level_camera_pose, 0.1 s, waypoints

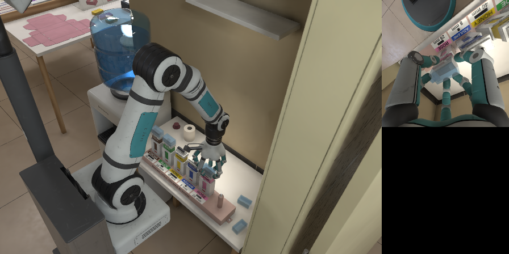R 100 1006 846, -5 100 -8, 68 9 72, 42, tips 0 -33 146, 39 -11 146, 11 24 145, -13 24 145, -41 -11 146. Base. Camera 1185, 2 68 74, 100 -3 0
R525752462495600492568509572042t500500500i500500500m500500500r500500500l500500500 B500500500

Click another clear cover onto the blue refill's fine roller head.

R525751462495600493569509572063t500492500i506497500m512509501r491508501l494496501
